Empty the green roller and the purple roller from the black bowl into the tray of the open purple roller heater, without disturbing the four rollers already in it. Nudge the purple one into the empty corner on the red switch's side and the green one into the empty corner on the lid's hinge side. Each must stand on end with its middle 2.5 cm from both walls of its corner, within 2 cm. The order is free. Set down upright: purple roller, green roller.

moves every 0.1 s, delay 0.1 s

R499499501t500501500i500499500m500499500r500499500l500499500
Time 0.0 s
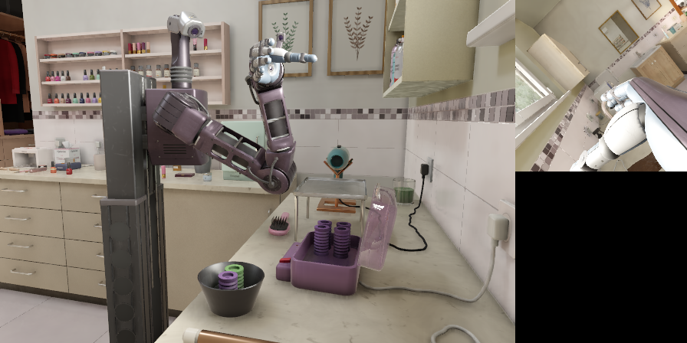C509 R513479403563503423423490437080t513490603i518589604m503590605r489590602l476588586e512541480

R504496493498499503500t500512501i500488501m500488500r500488500l500491504
R512491480495498507500t500511501i500486501e496500474
R518487469492496511500t500514500i500487500m500488500r500489500l500493504e488504453
R521486463490495513500t500508500i500495500m500492500r500493500l501491503e484503448
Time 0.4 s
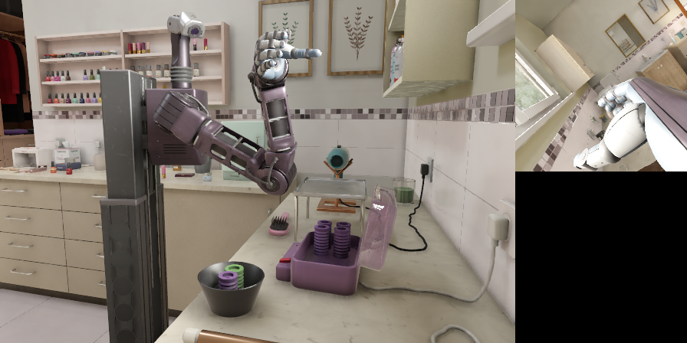C509 R518475396565504424426480436062t513502604i518575605m503578605r489578602l476580590e510542470

R520487463489494514500t500512500i500495500m500496500r500493500e483501453
R519488466489494515500t500504500i500496500m500495500l500494501e482499458
R517491470489493515500t500509500i500495500m500498500r500496500
R515494473489493515500t501520497i500489499m500493499
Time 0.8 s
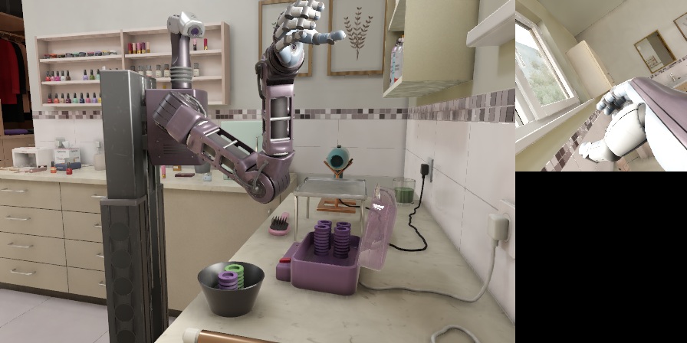C509 R527471381570507429439456435047t513511604i518569605m503571605r490571602l477571592e503542453

R512497475489493516500t500505500i500497500m500498500
R510499478490492516500t500492500i500503500
R509501481491492515500
R507504484491492515500
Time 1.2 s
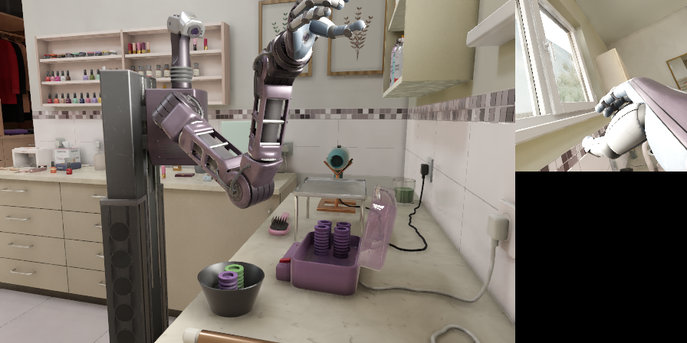C509 R531471372574513434455437437041t513515604i518567605m503569605r490570602l477571592e495542442

R505507487491492516500t500497500
R503508489491492516500
R501511491491493516500
R500513493492493516500
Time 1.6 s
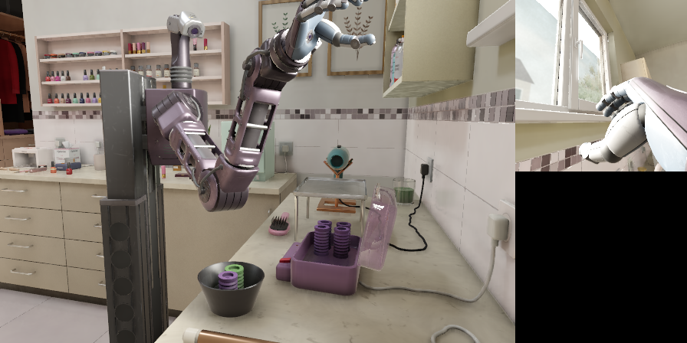C509 R533475366577524441481420443047t513509604i518569605m503569605r490570602l477571592e478542428

R498516497492493516500
R496519499493493517500
R494523502493493517500
R492526505493493517500
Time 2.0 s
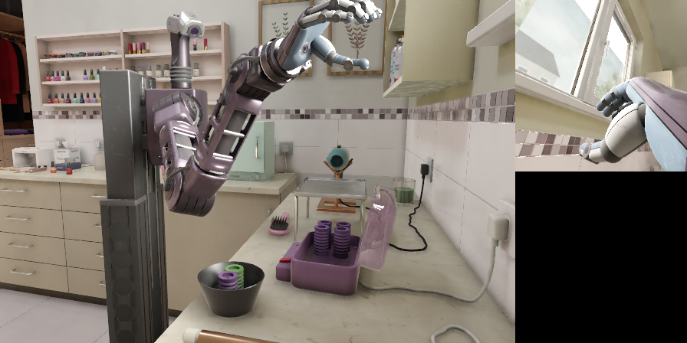C509 R532484364576536445506413451047t513509604i518569605m503569605r490570602l477571592e462542422

R489530509493493517500
R486533513494494517500
R483537516495494518500
R482540519495494519500
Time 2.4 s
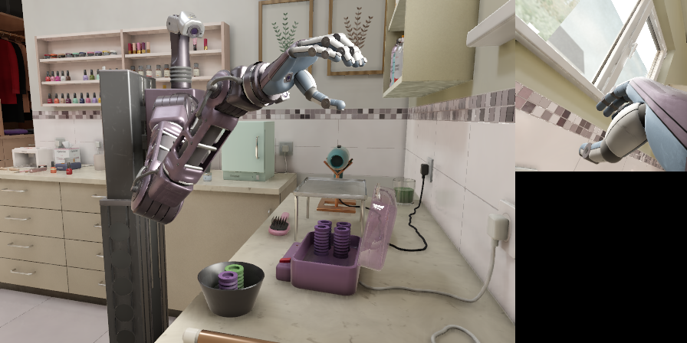C509 R526498369570549448532414461047t513509604i518569605m503569605r490570602l477571592e447545422

R480541522496495519500e460509508
R479541523496495518500
R478541525497495519500
R479541525497496519500
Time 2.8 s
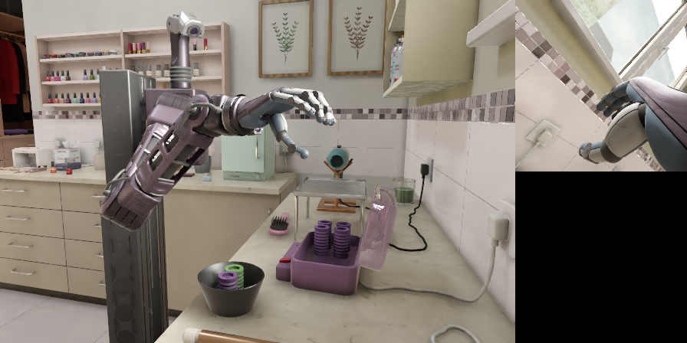C509 R518514377560562449554422469047t513509604i518569605m503569605r490570602l477571592e435548425

R479540526497497519500
R479538526497497520500
R480536525498497520500
R481535524498497519500
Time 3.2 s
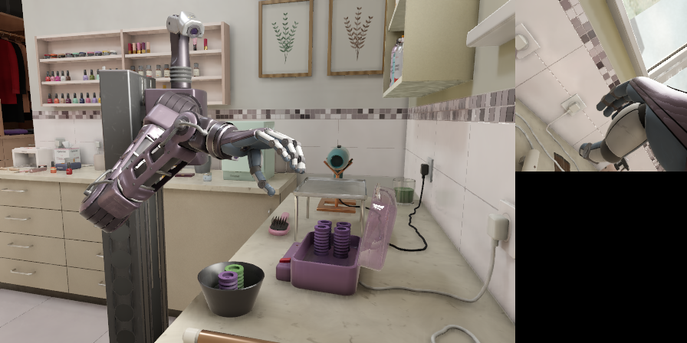C509 R508532389541575448577441475047t513509604i518569605m503569605r490570602l477571592e419551432

R482535524497497519500
R482534524497497520500
R483533523497498520500
R484532522496498519500
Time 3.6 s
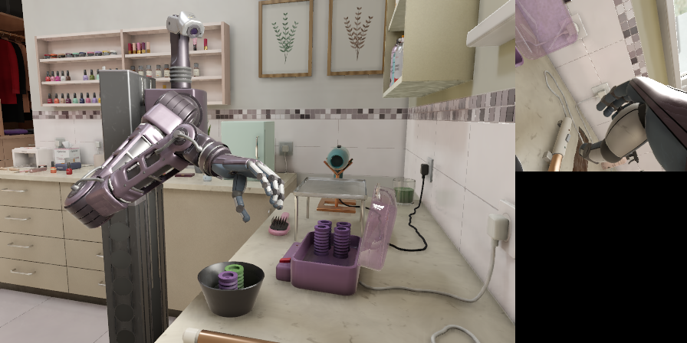C509 R499547398521581446591463481047t513509604i518569605m503569605r490570602l477571592e410549436

R485532521496498519500
R486530520496498519500
R488529518496498519500
R491527514496498518500
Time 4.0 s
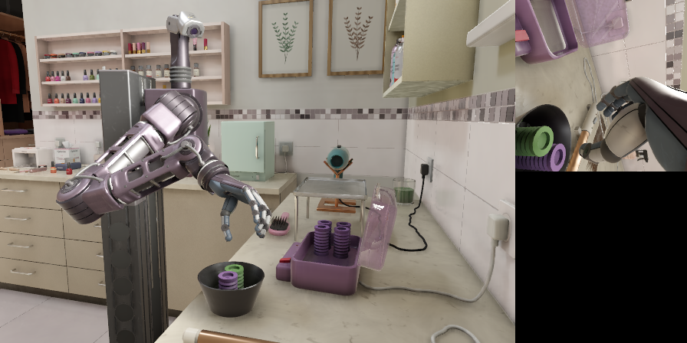C509 R493558405503581442598485484047t513509604i518569605m503569605r490570602l477571592e407548437

R496519509497499513500
R499509505
R500502502500500502500
hold
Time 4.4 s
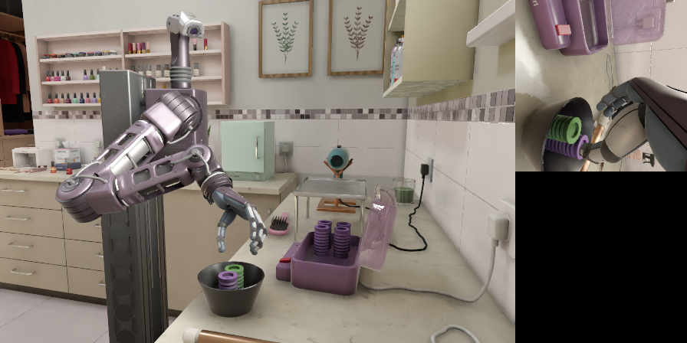C509 R490565408492579439599499486047t513509604i518569605m503569605r490570602l477571592e407547436

hold
R499504499e496497501
R496512497
R495517497
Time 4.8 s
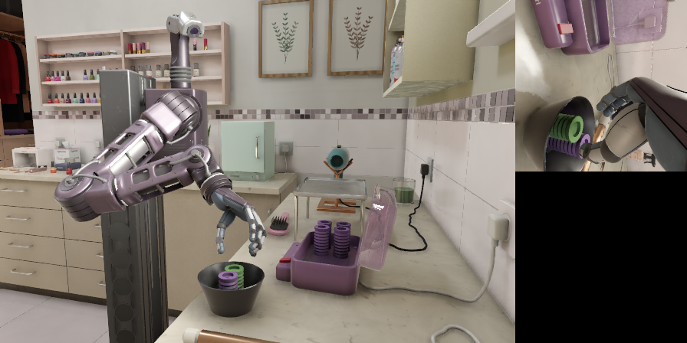C509 R490566407492579439599500486047t513509604i518569605m503569605r490570602l477571592e406547436

R497517497
R500514497
R501512498
R501508499
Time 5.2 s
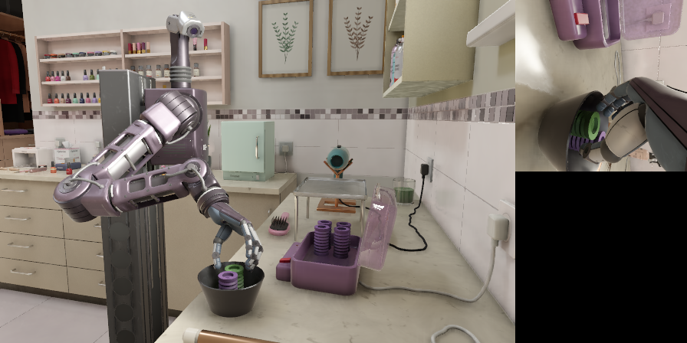C509 R489574406492579439599500486047t513509604i518569605m503569605r490570602l477571592e404548440

R501505500
R501503501
hold
hold
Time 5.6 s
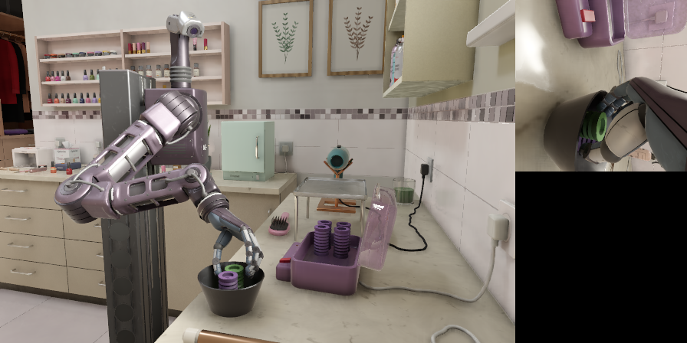C509 R489575405492579439599500486047t513509604i518569605m503569605r490570602l477571592e404549441

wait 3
R501499502
hold
hold
Rt500502500i500499500m500499500r500499500l500499500
Rt500513500i500488500m500488500r500488500l500488500
hold
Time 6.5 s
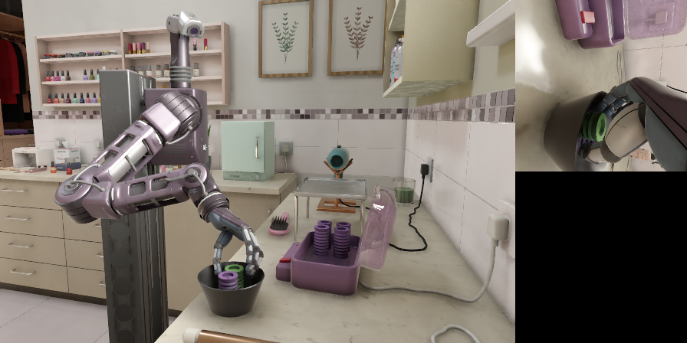C509 R489575406492579439599500486047t513510604i518569605m503569605r490570602l477571592e404549441

Rt500502500i500499500m500499500r500494500l500495500
Rt501506499i500499499m500501499r500497500l500498500
Rt501512498i500495499m500499499
Rt501516497i500491499m500495499r500497500l500497500
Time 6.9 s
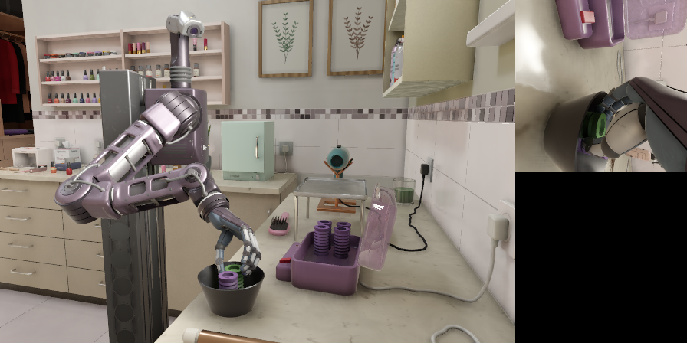C509 R489575406492579439599500486031t513519604i518562605m503562605r490559603l477561592e404549441

Rt501513497m500495499
Rt501513497i499490498m500494499r500498500l500497500
Rr500498500
hold
